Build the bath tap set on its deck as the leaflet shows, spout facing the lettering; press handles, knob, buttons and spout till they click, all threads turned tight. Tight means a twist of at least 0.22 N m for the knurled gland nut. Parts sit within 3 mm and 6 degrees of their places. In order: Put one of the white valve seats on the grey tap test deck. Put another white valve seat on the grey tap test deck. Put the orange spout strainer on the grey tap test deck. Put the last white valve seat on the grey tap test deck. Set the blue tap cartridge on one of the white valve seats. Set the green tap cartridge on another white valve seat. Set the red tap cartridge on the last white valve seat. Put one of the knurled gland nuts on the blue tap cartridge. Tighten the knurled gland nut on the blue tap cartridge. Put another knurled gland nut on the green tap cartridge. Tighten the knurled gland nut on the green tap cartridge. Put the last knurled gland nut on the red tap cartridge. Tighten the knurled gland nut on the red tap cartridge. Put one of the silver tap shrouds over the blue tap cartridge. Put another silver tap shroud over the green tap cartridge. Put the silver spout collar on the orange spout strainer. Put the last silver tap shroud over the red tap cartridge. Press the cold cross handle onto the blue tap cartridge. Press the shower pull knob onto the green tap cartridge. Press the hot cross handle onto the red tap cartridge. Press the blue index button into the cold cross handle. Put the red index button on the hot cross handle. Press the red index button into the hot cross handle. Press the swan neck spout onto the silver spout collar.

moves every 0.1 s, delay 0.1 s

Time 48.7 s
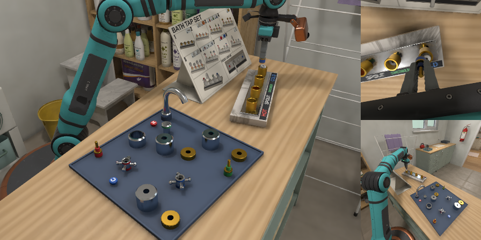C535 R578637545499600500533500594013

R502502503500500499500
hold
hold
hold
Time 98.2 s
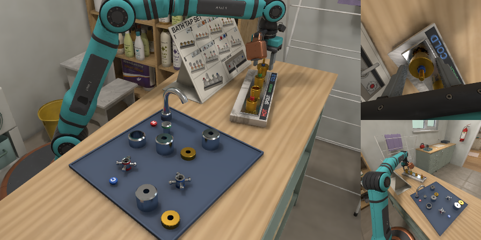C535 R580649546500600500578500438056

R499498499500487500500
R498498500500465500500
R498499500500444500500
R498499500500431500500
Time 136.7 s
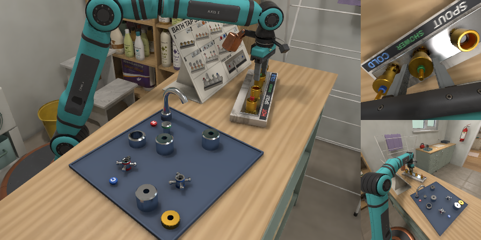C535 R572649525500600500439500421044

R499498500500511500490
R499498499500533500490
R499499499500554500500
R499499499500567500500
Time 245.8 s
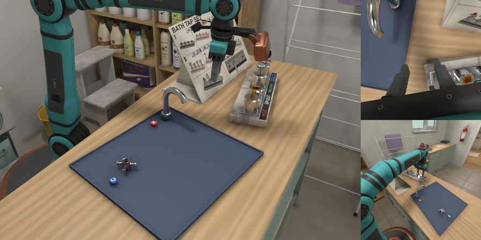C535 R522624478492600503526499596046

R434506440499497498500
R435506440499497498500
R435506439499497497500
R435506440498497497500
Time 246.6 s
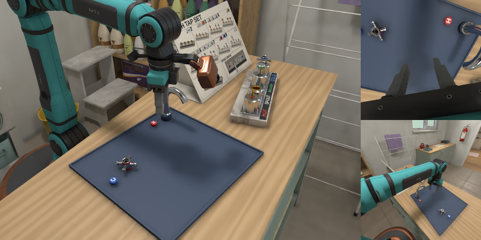C535 R481629440498600501520499598046

R437517442499498499500
R447531451499498499500
R459545462
R474549477
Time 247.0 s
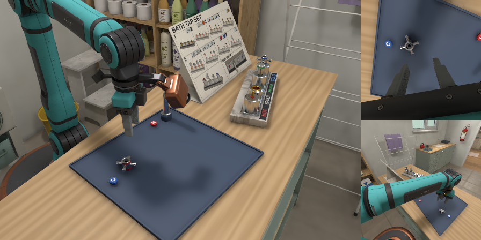C535 R462636422500600501517499599046

R486545488
R494531496
hold
R499505500499500500500
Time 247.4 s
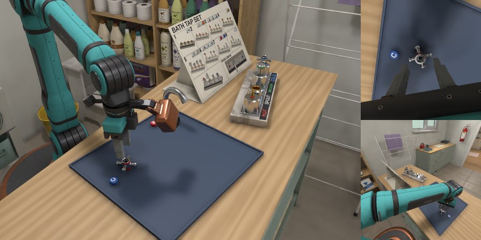C535 R457649418500600501517499599046

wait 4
R499499502
hold
hold
R500509501500498500494
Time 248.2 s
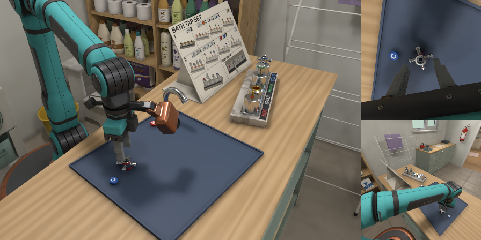C535 R457650418500600500517500599046

R501518501500497500500
R501523500
R500521500
R499514501
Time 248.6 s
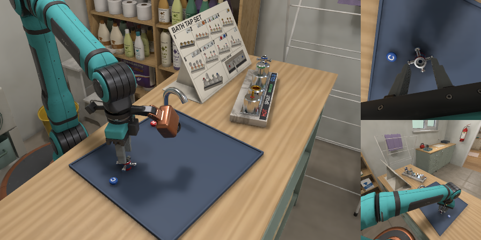C535 R458654418500600500514500599040

R499507501
hold
hold
hold
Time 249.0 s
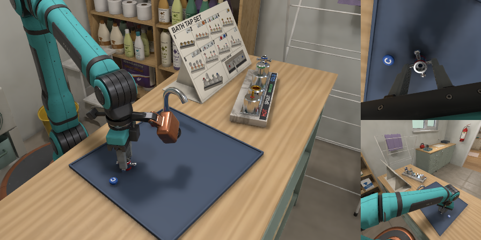C535 R458658418500600500514500599040

R499499501500500500460
hold
hold
hold
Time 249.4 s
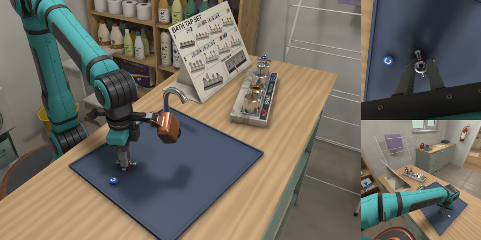C535 R458658418500600500514500599024

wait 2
R505488504
R512478509
R527471520
R542470530500502499500
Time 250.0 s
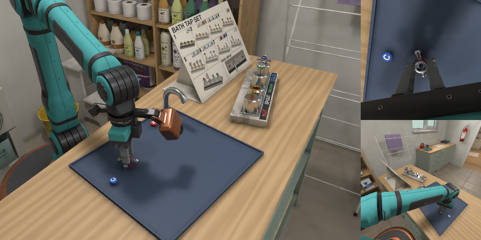C535 R460655419499600500514500599024

R554473538
R561476542500503499500
R564478545500504500500
R566479546500504500500
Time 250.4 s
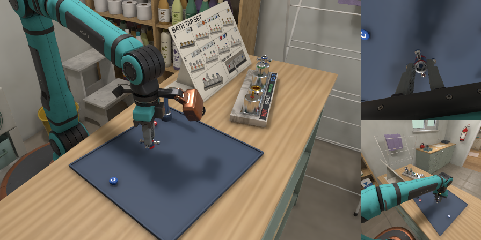C535 R477647430500600500516500599024

R567480546500505499500
R566480546501505499500
R566480546501505499500
R566480546501505499500
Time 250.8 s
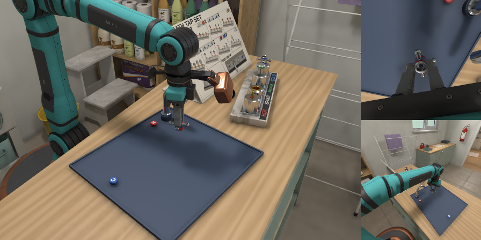C535 R498641444499600500522500598024

R566480546500505499500
R566480546500505499500
R566480547500504500500
R566480547501504500500
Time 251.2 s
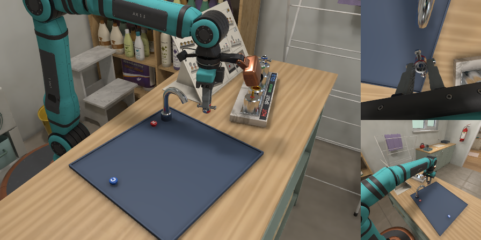C535 R519635458500600500527501596024

R567480546501504500500
R566481546501504499500
R563483544500504499500
R558488541
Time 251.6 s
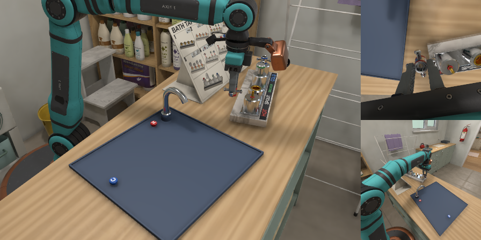C535 R540629472499600500531500595024

R546497533500502499500
R533505524
R519507514
hold
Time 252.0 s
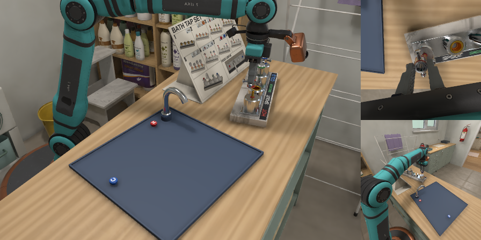C535 R555628482500600500533500594024

hold
hold
hold
R500504500
R500510499
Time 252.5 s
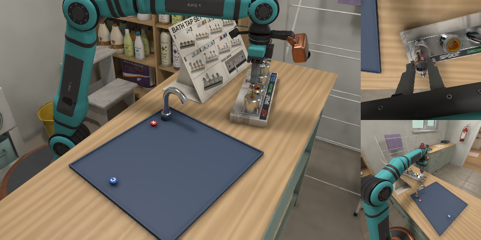C535 R557629483500600500533500594024

R500514499
R499515499
R499514500
R499514500
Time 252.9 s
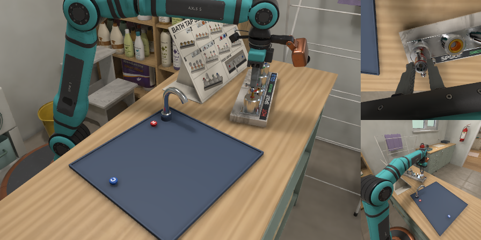C535 R557633482500600500533500594024

R499512500
R499509500
hold
hold
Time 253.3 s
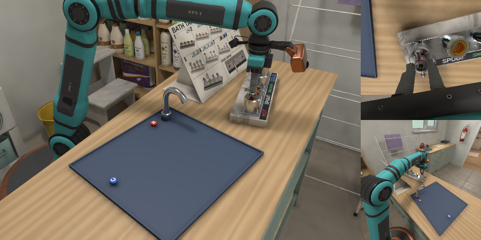C535 R557637483500600500533500594024

hold
R499502500
R499505500
R499509500
R499512500
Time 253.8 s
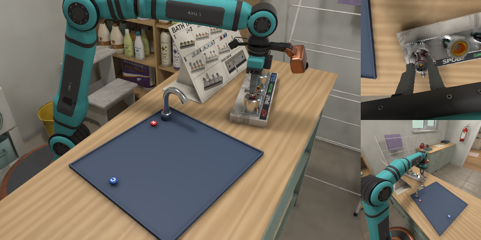C535 R557638483501600501533499594024

hold
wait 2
R499507500
R499503500
R499499500
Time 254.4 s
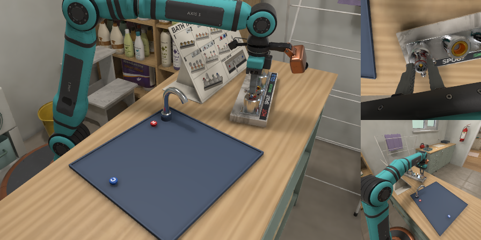C535 R557638483501600500533499594024

R499495500
R499494500
hold
hold
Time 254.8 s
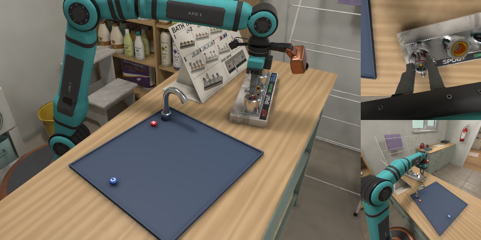C535 R557638483500600500533500594024

hold
R499494500500500500515
hold
hold
hold
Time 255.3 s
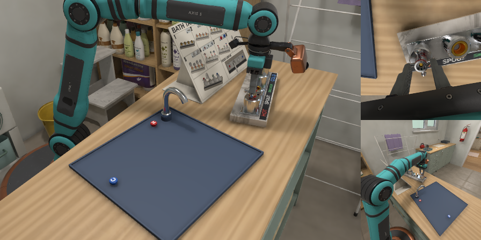C535 R557637482500600500533500594039

hold
hold
hold
R496486499
R491475495
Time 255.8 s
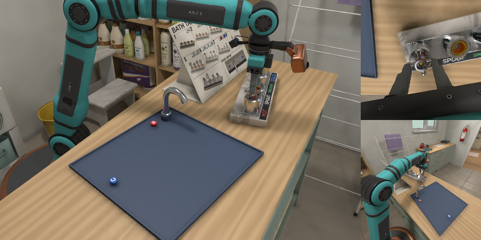C535 R557637482500600500533500594039

R476471483
R459477470
R445489459
R437500454
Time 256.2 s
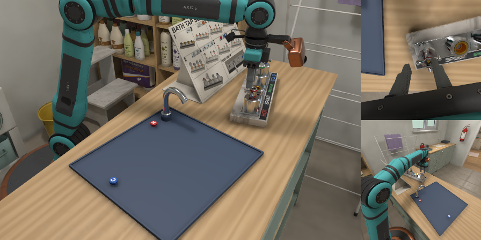C535 R551630478500600500533500594039

R434508452
R434512452
R433513451
R433513451
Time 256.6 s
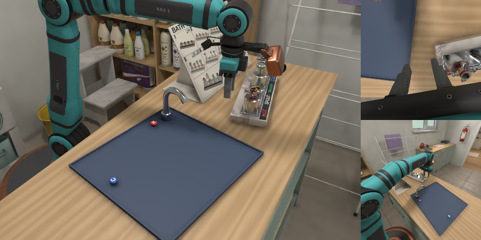C535 R531632463500600501533499594039

R433513451
R433513451
R433513451
R432513451
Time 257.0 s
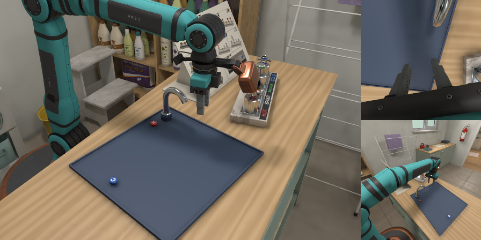C535 R511636448500600501533499594039

R433513451
R433513451
R433513451
R432513451
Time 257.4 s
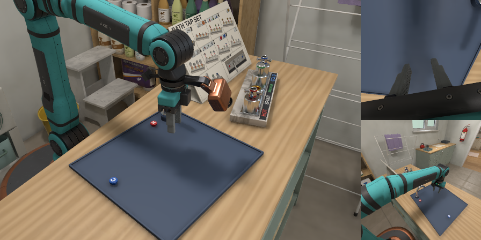C535 R489641432500600501533499594039

R432514451
R433514451
R436515454
R442517458
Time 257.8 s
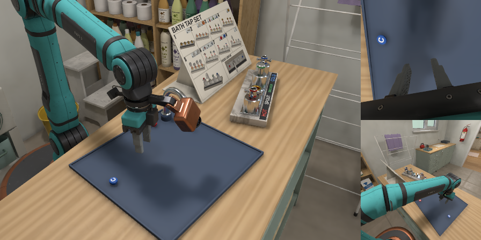C535 R468645417500600501533499594039

R454520467
R467522477499499501500
R481516487
hold
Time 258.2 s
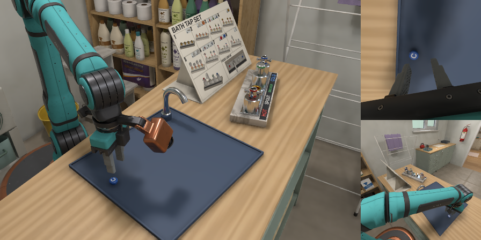C535 R453652405500600501533499594039

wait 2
R499499500
hold
R499501500
R500509500
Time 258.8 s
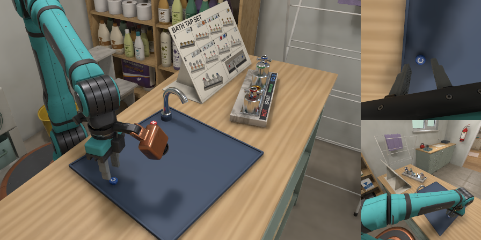C535 R450654404499600500532500595039

R500517499
R500522499
R500521500
R499515501
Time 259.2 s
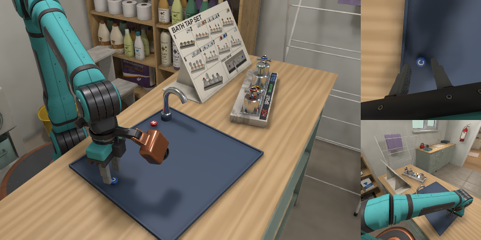C535 R451659403499600500532500595039

hold
hold
hold
hold
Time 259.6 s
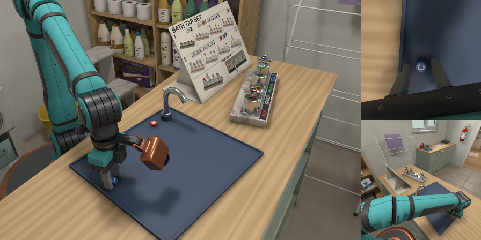C535 R451663403499600500532500595039

R499499501500500500461
hold
hold
hold
hold
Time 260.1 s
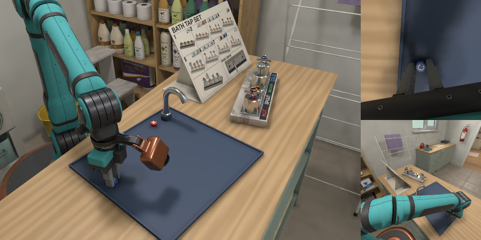C535 R450663403499600500532500595021

hold
R505488505500501499500
R513477512500502499500
R529471526500504500500
R543471540500506500500
R554476550500508500500
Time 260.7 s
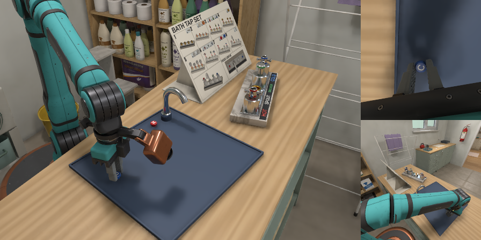C535 R454658406500600500534500594021

R560479555500509499500
R562481557500510499500
R563482559500512499500
R562482560501513499500
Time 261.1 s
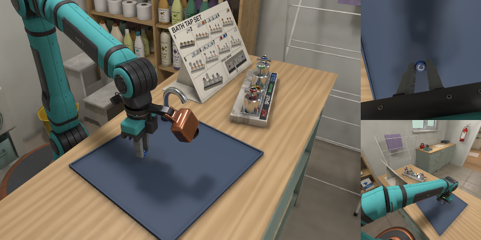C535 R472651422499600500543501590021

R562482561501514499500
R560482563501514499500
R559483564501515499500
R558483565500516499500
